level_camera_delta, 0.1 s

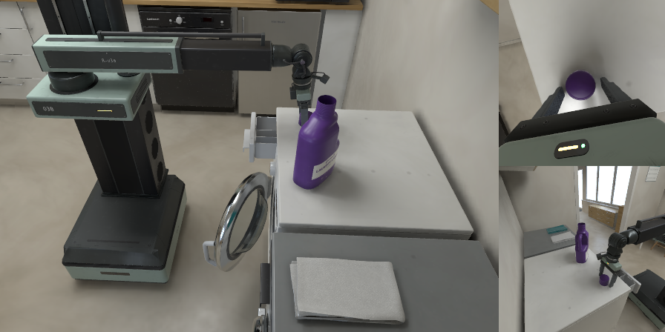R 215 786 1117, 14 99 0, -1 0 -100, 84. Camera 1656, 1 68 73, 100 -1 0

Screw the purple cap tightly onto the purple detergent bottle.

R512503501500500516500
